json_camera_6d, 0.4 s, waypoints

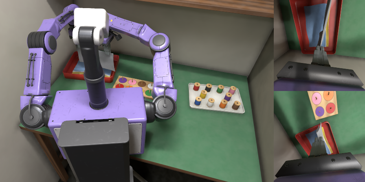R -168 -225 1211, 0 66 75, -35 70 -62, 2. L -338 -274 1253, 0 66 75, -35 71 -61, 2. Base. Camera 1699, 2 -70 -71
{"right": {"position": [-0.168, -0.225, 1.211], "rotation": [0.937, 0.263, -0.231, -0.350, 0.704, -0.618], "gripper": 0.002}, "left": {"position": [-0.338, -0.274, 1.253], "rotation": [0.937, 0.264, -0.230, -0.350, 0.707, -0.615], "gripper": 0.002}, "base": [0.000, 0.000, 0.000]}

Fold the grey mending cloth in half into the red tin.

{"right": {"position": [-0.173, -0.269, 1.254], "rotation": [0.965, 0.207, -0.161, -0.261, 0.831, -0.492], "gripper": 0.000}, "left": {"position": [-0.349, -0.307, 1.284], "rotation": [0.965, 0.205, -0.165, -0.260, 0.832, -0.490], "gripper": 0.000}, "base": [0.000, 0.000, 0.000]}
